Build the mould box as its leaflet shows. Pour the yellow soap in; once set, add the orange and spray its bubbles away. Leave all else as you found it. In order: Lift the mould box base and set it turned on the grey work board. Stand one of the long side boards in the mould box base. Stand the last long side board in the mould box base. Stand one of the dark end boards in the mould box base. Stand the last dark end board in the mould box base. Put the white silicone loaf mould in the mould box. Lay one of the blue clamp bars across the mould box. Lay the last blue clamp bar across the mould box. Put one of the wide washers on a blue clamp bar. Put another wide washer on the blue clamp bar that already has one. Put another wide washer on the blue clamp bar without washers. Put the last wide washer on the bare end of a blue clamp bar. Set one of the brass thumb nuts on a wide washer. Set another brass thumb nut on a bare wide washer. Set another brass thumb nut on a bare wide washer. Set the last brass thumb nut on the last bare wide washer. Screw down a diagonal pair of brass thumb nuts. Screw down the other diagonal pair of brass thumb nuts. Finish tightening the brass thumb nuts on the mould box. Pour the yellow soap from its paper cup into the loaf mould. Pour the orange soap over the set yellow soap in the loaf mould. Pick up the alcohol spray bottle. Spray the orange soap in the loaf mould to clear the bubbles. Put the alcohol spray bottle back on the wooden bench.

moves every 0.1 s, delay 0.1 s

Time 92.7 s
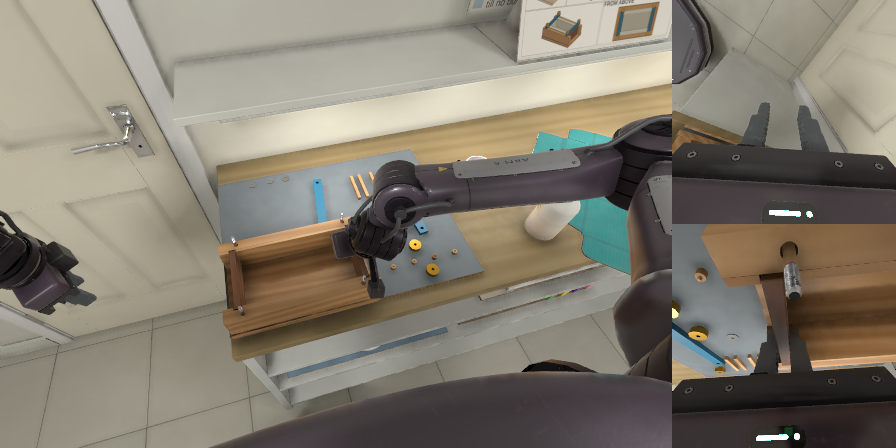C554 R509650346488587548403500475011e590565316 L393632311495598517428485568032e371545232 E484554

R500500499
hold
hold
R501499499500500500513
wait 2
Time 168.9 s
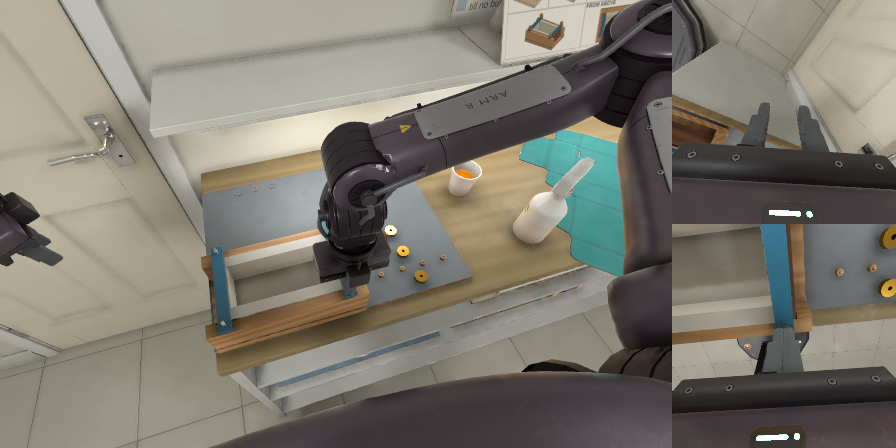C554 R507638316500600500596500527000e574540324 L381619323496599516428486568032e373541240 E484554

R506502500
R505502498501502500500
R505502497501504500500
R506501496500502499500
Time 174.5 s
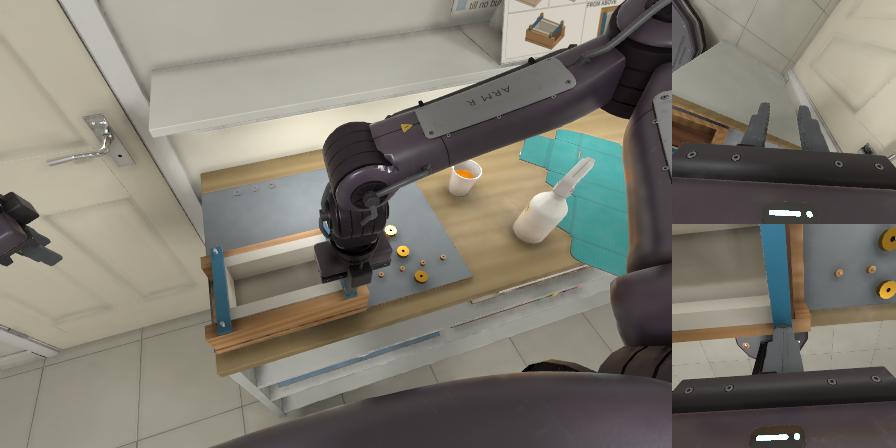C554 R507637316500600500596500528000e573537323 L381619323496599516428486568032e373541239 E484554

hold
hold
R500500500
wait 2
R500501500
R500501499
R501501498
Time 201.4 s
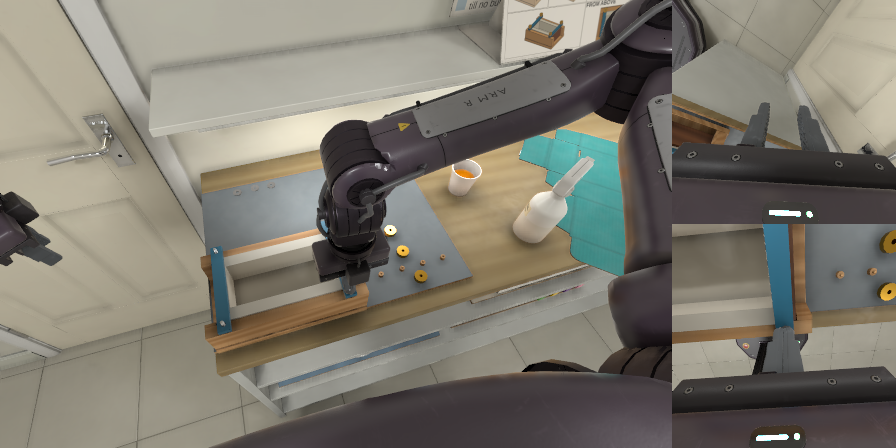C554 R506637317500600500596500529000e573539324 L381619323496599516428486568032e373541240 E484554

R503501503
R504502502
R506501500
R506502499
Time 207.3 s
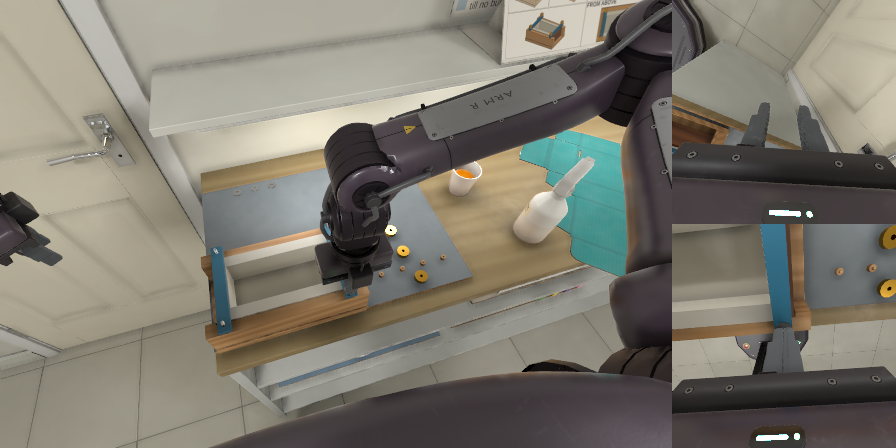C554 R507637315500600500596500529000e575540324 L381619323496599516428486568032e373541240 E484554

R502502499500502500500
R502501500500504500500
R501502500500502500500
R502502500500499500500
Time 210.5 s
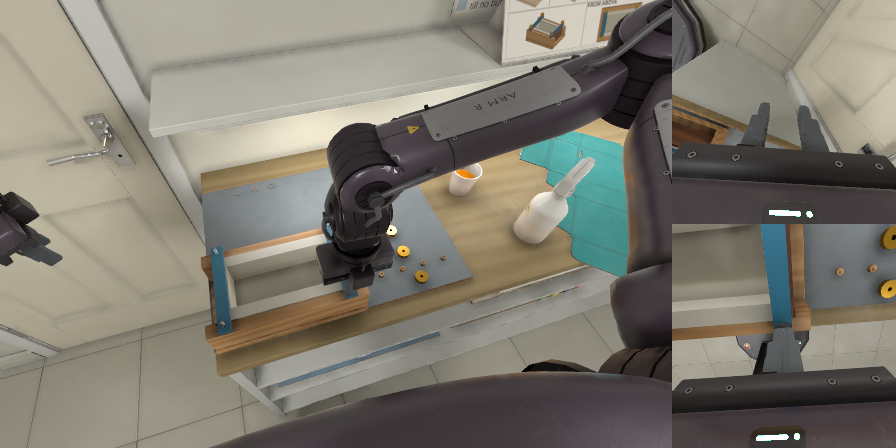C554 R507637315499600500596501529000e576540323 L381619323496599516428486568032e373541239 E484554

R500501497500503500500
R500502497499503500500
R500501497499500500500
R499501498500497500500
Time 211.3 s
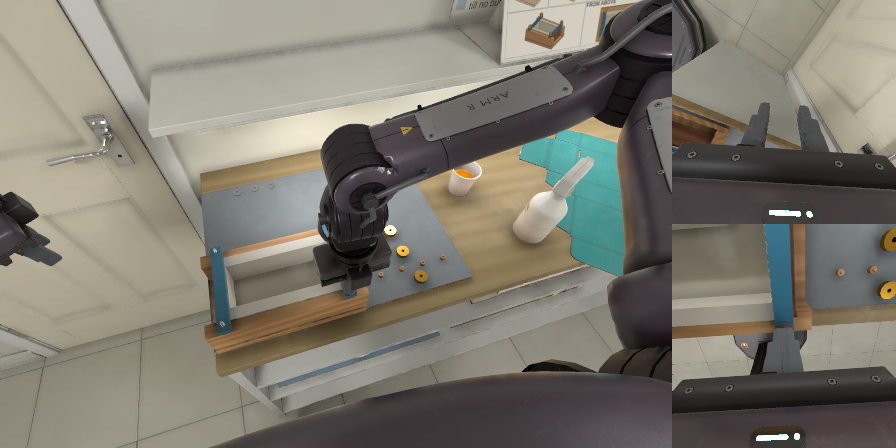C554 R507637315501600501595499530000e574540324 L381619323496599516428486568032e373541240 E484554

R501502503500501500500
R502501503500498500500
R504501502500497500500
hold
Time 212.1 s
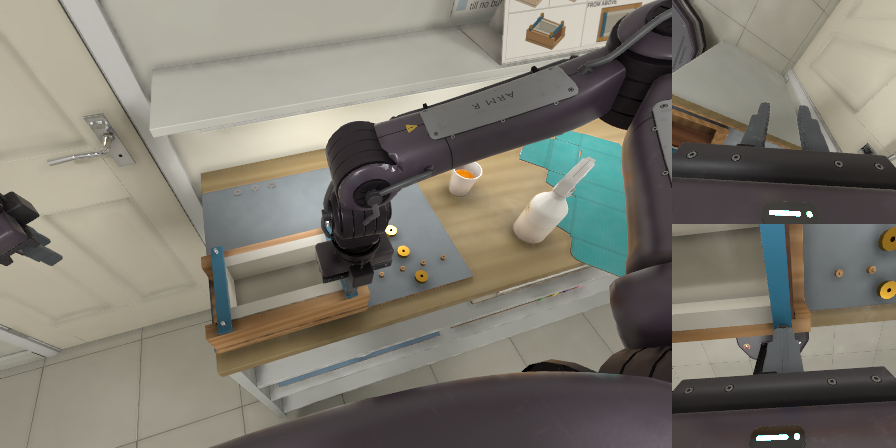C554 R507637316500600500596500527000e576541324 L382619323496599516428486568032e373541240 E484554

R504502496500496500500
R504502495
R503502494499501499500
R502501494499503499500
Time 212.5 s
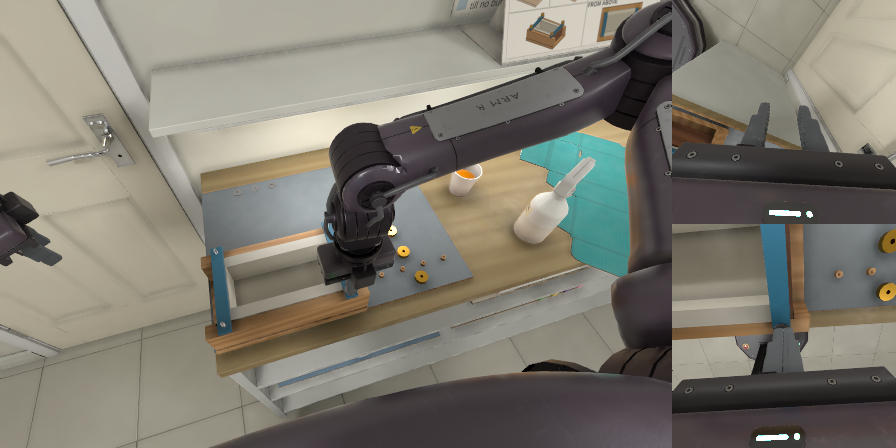C554 R508637315499600501595501530000e576540323 L381619323496599516428486568032e373541239 E484554

R501501494
R500502495
R500502496500497500500
R499502497499496500500
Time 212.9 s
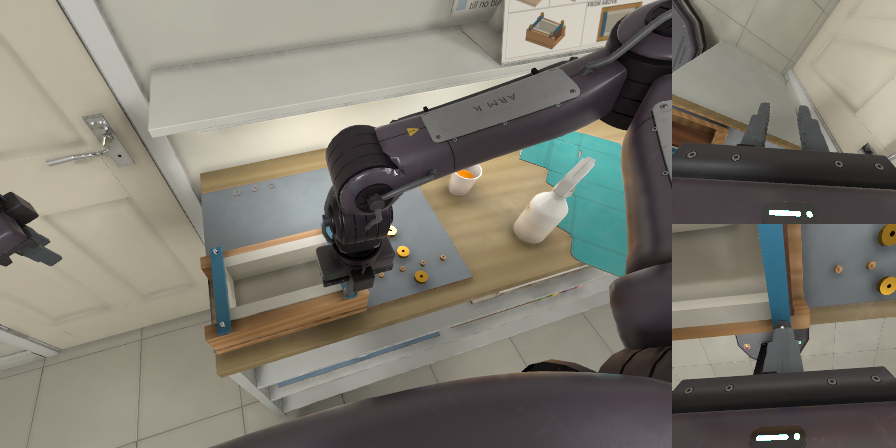C554 R508637314500600501596500527000e575541323 L381619323496599516428486568032e373541239 E484554

R498501497499499500500
R497501498499503500500
R497502499
R497501500
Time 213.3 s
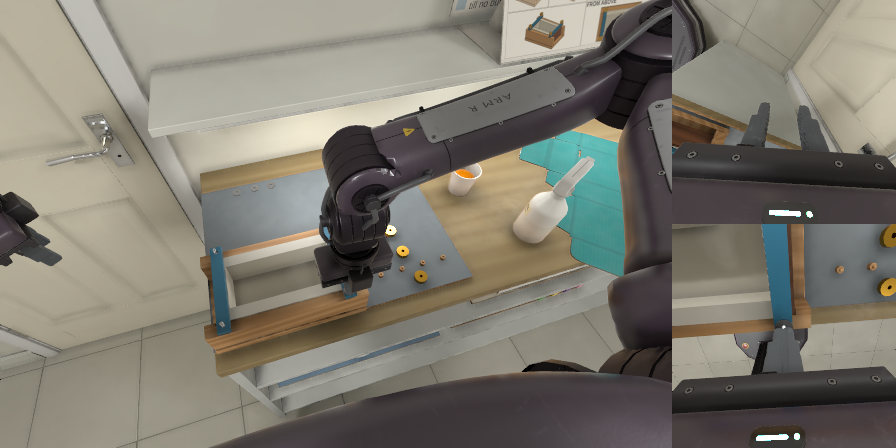C554 R507637314500600500596499528000e574541324 L381619323496599516428486568032e373541239 E484554

R498501501500498501500
hold
hold
R501496500
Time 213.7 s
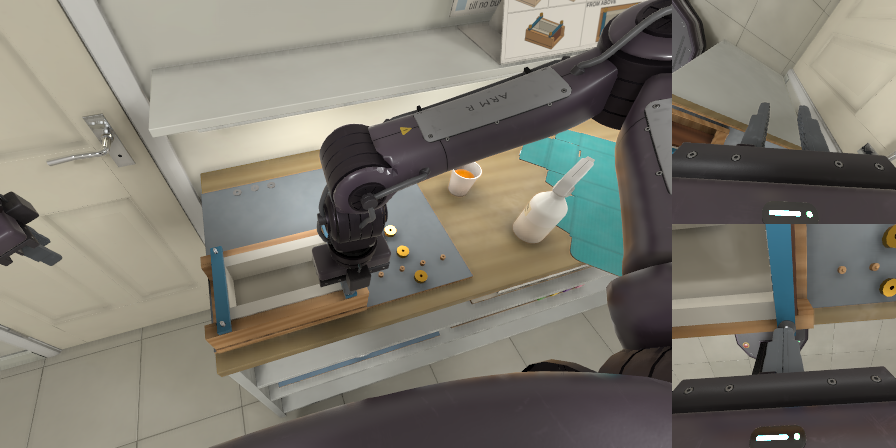C554 R506637315500600500596500529000e574541324 L381619323496599516428486568032e373541240 E484554

R501492500e498490498
R502490500500501500500e500487498
R503490499e501489498
R503494499e500492498
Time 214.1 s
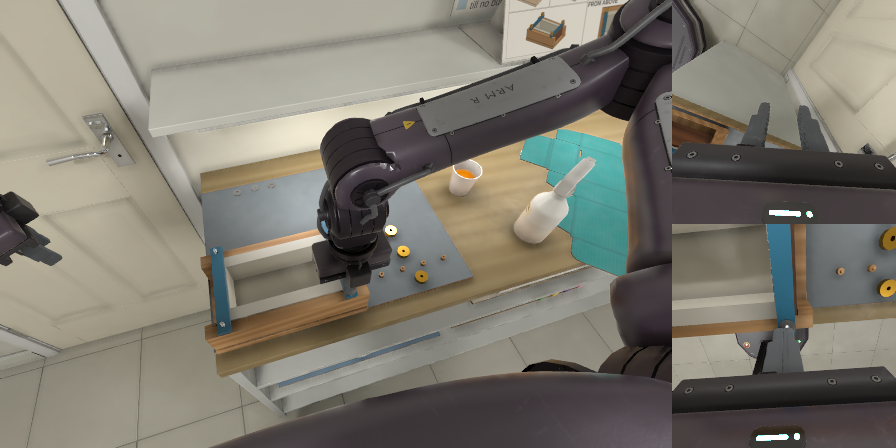C554 R506635315500600500596500528000e574537323 L381619323496599516428486568032e373541239 E484554

hold
hold
R501499499
hold
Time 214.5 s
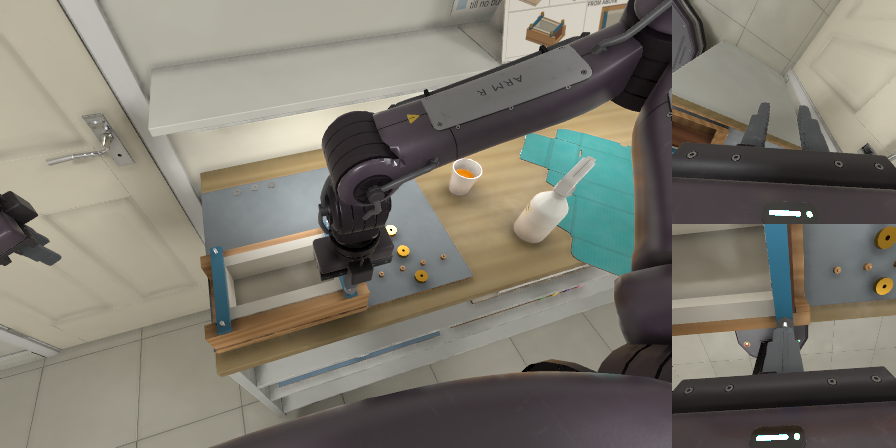C554 R507633315500600500596500528000e574535323 L381619323496599516428486568032e373541239 E484554

R502501500
R502503501
R501505501
R501505501
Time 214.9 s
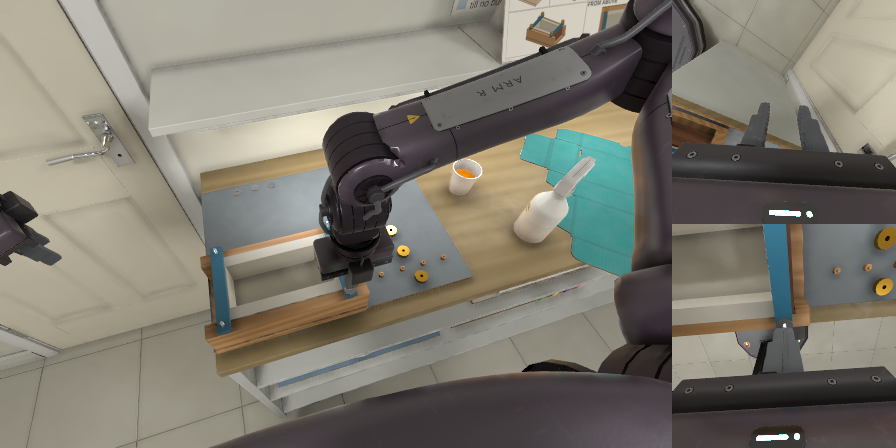C554 R507634315500600500596500528000e574535323 L381619323496599516428486568032e373541239 E484554

R502505500
R502505499
R502505499
R501504499
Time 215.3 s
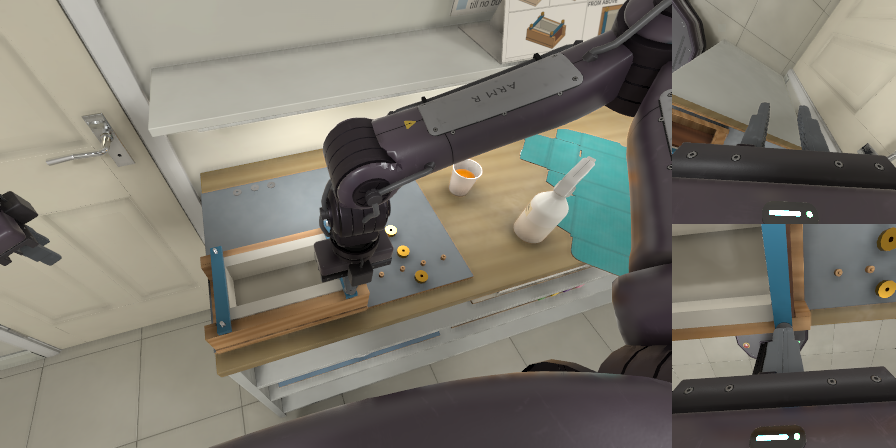C554 R507636316500600500596500528000e574537323 L381619323496599516428486568032e373541239 E484554

R501504500
R501505500
R501500499
hold
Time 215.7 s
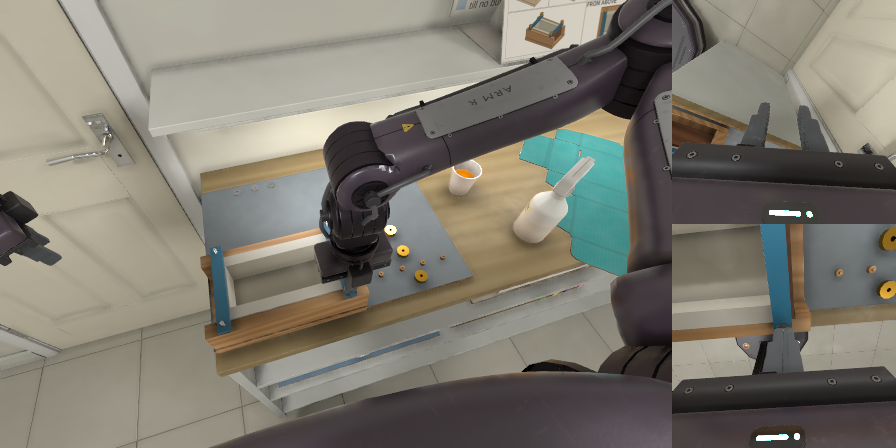C554 R507637316500600500596500528000e574537324 L381619323496599516428486568032e373541240 E484554

R501500500
hold
hold
hold
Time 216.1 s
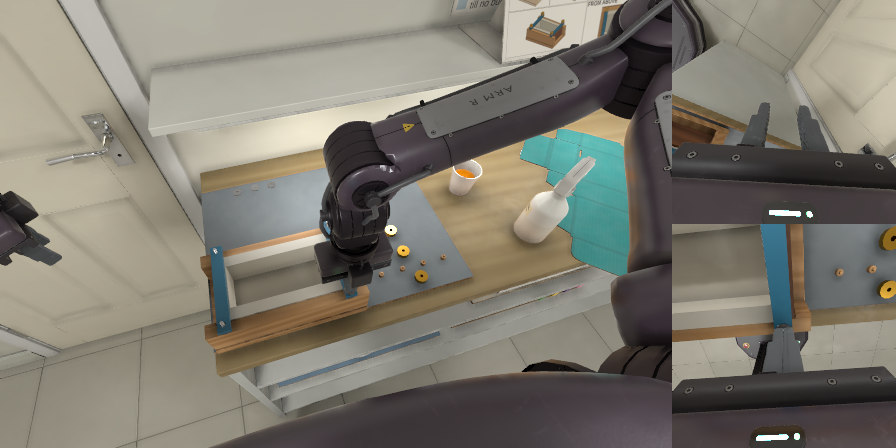C554 R507637316500600500596500528000e574537323 L381619323496599516428486568032e373541239 E484554

hold
R501500500
hold
R500501500
R500501499
hold
R501501498
R502501499
hold
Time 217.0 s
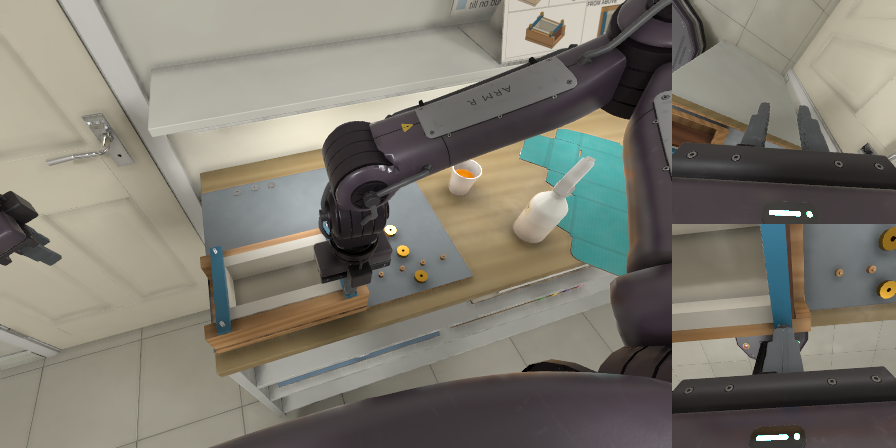C554 R507637316500600500596500528000e573537323 L381619323496599516428486568032e373541239 E484554

hold
R501502500
R501503499
R501505499
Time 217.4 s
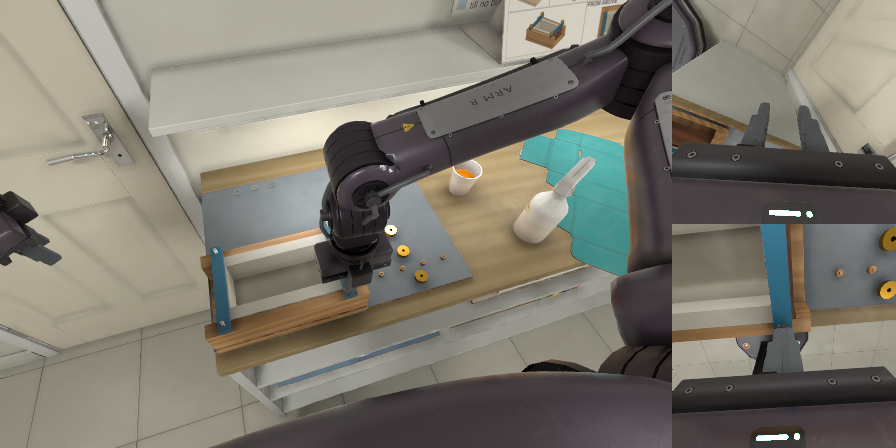C554 R507637316500600500596500528000e574537323 L381619323496599516428486568032e373541240 E484554

R501507499
R501500500
hold
hold
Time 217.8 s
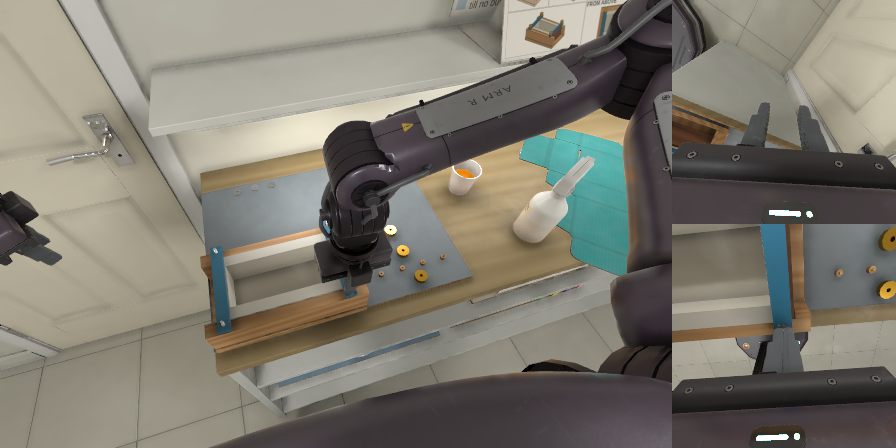C554 R507637316500600500596500528000e574537323 L381619323496599516428486568032e373541240 E484554

hold
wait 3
R502501498
hold
hold
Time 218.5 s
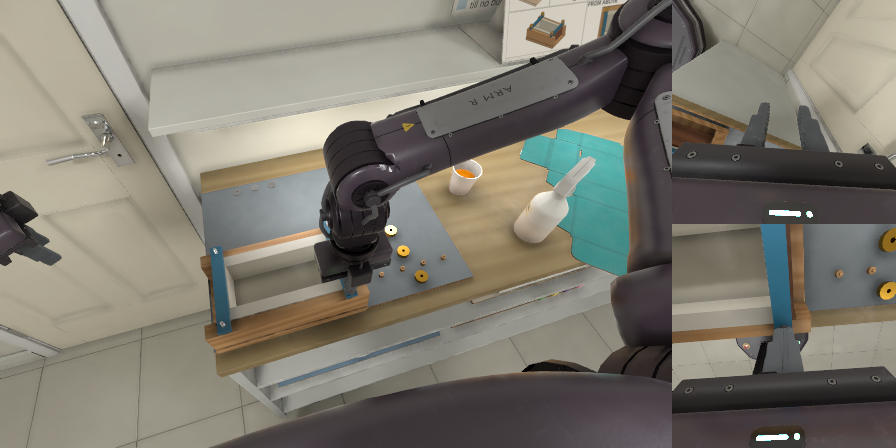C554 R507637316500600500596500528000e574537323 L381619323496599516428486568032e373541239 E484554

R501502498
R502502498
hold
R502502499
hold
R503502497
R502501497
R501502498
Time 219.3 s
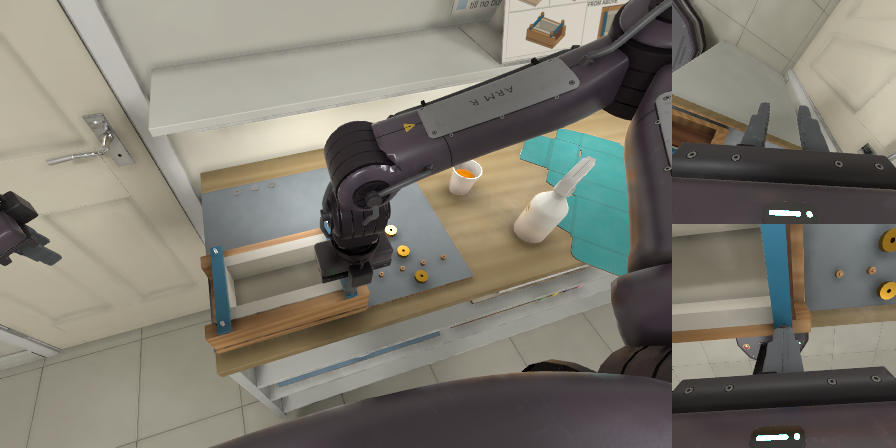C554 R507637316500600500596500528000e574538323 L381619323496599516428486568032e373541239 E484554

hold
hold
R499501499
R499502500
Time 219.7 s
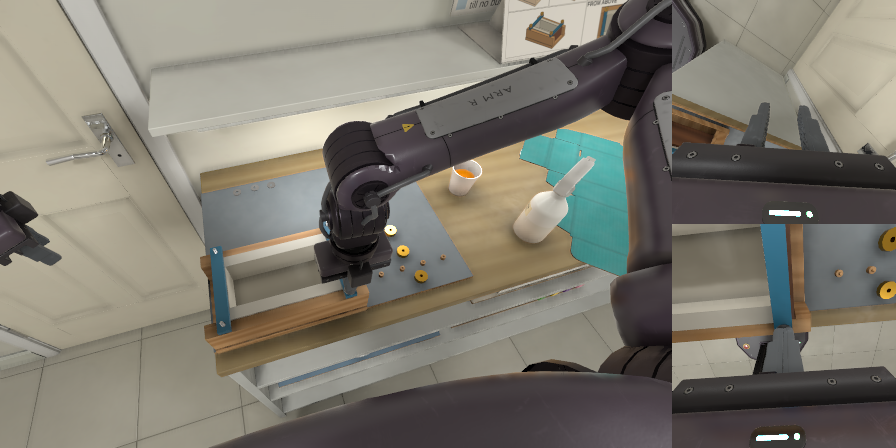C554 R507637316500600500596500528000e574538323 L381619323496599516428486568032e373541239 E484554

R500502501500500501500
R500501502
hold
R502502502
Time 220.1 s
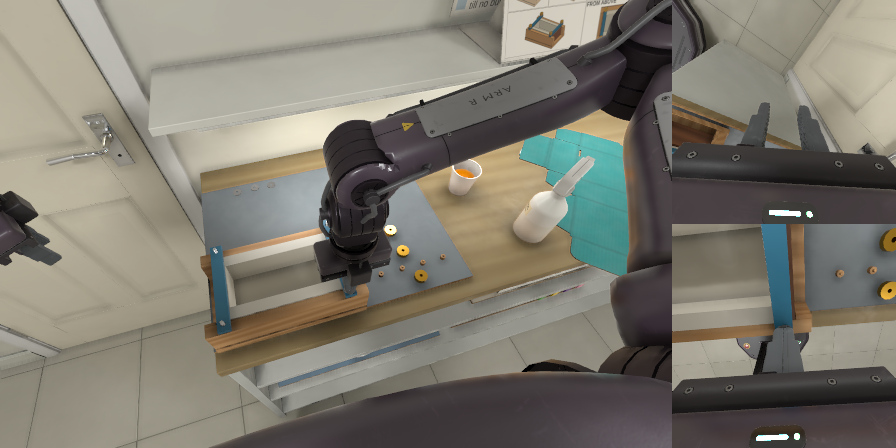C554 R507637316500600500596500528000e574538324 L381619323496599516428486568032e373541240 E484554

hold
R503501502
R504501501
R504502499
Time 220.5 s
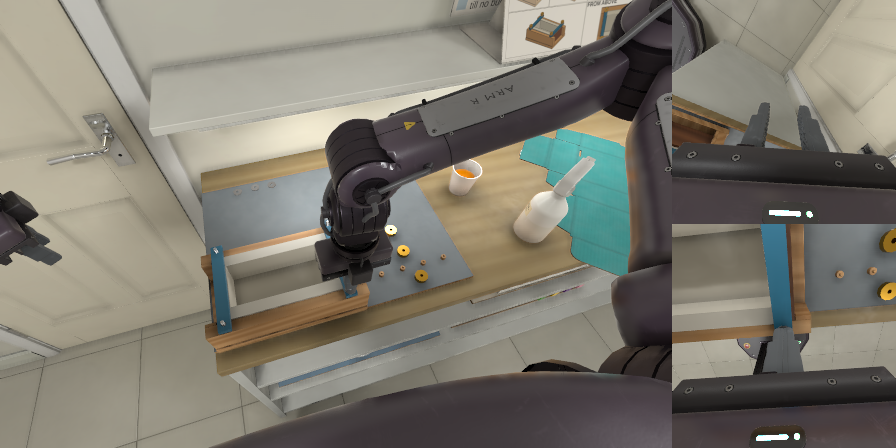C554 R507637317499600500596501528000e575538323 L381619323496599516428486568032e373541240 E484554

R504502498
R503501497
R503502495
hold
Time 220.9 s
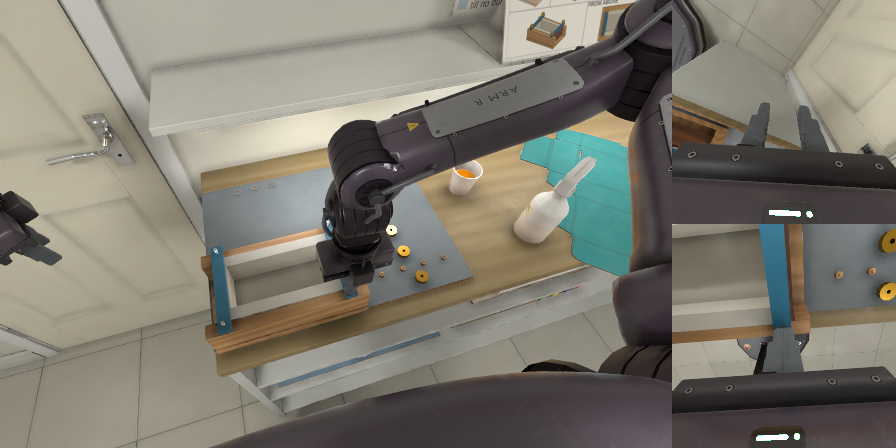C554 R507637316499600500596501528000e575538323 L382619323496599516428486568032e373541239 E484554

R502502494
R500501494
R499502494
R499502496
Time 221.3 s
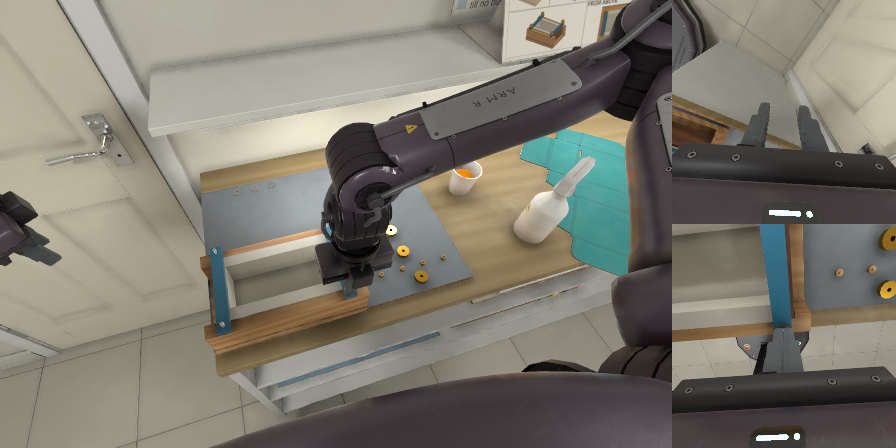C554 R507637315500600501596500528000e574538323 L381619323496599516428486568032e373541239 E484554

R498502498
R498501499
R497501500
R497501502
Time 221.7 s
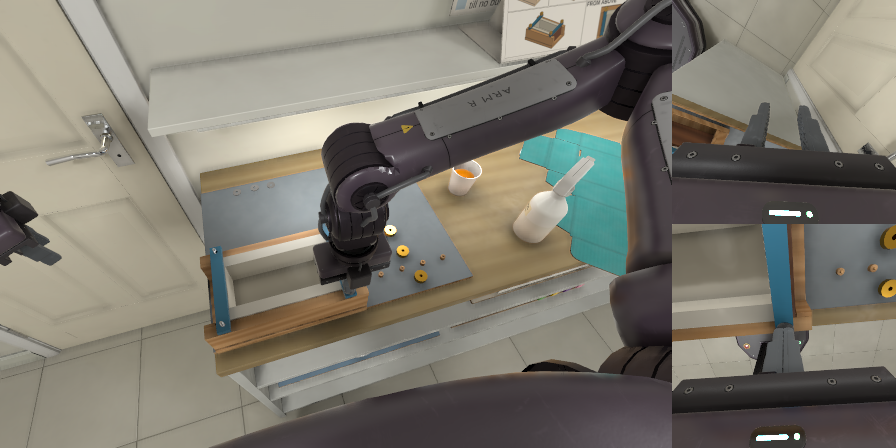C554 R506637315500600500596500528000e573538323 L381619323496599516428486568032e373541239 E484554

R497501503
R499501504
R501502505
R502501505
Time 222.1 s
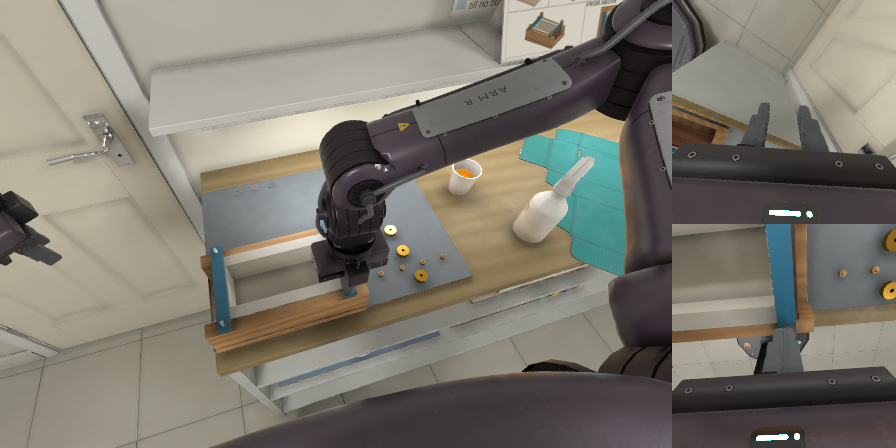C554 R506637316500600500596500528000e573538324 L381619323496599516428486568032e373541240 E484554

R504501505
R504501502
R503502500
hold
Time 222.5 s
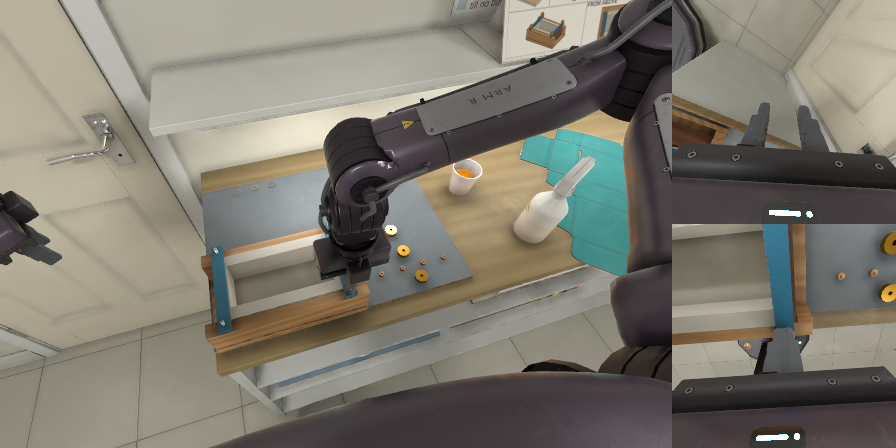C554 R506637317499600500596501528000e574538323 L381619323496599516428486568032e373541240 E484554

R502501498
hold
hold
R504502499
hold
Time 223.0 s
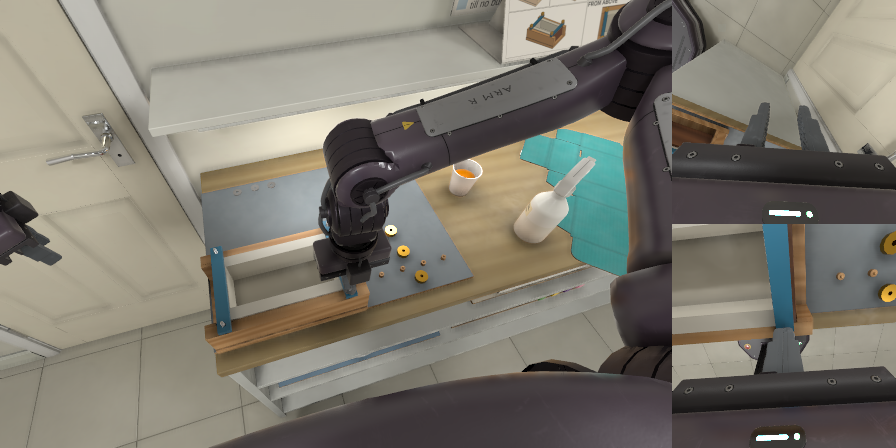C554 R506637317499600500596501528000e574538323 L381619323496599516428486568032e373541239 E484554

R505501499
R506502498
R506502498
hold
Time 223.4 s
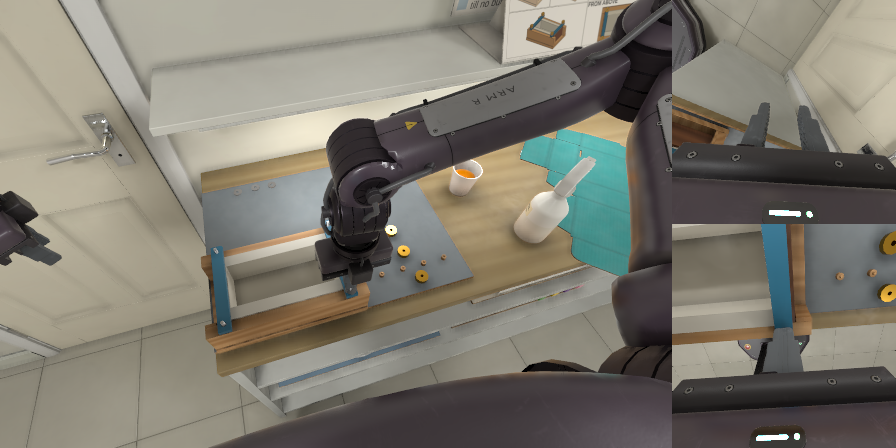C554 R507637317499600500596501528000e575538323 L382619323496599516428486568032e374541239 E484554

R505502498
R505502497
R504502496
R502502495
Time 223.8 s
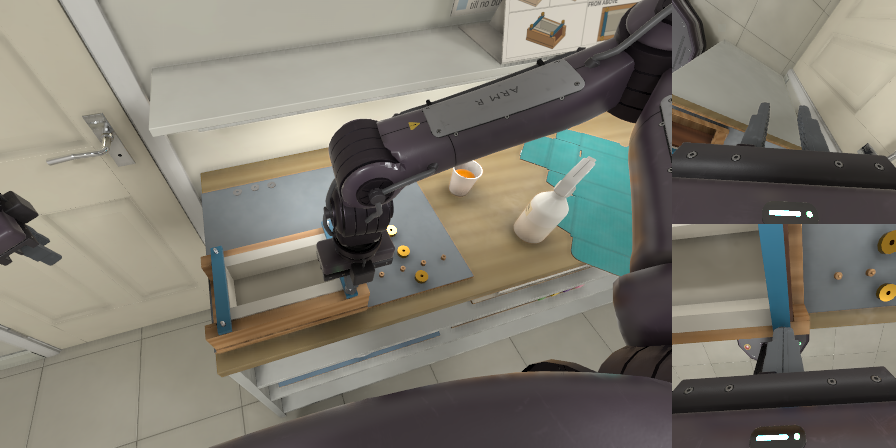C554 R508637317499600501596501528000e576538323 L382619323496599516428486568032e373541239 E484554

R502502495
R501502494
R500502494
R499502494
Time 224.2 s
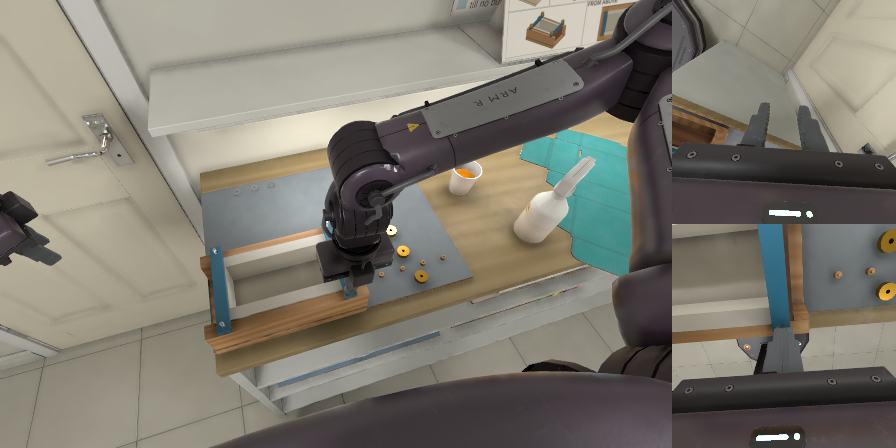C554 R507637316499600501596501528000e575538323 L381619323496599516428486568032e373541239 E484554

R499501495
R498501496
R497502497
R497501499
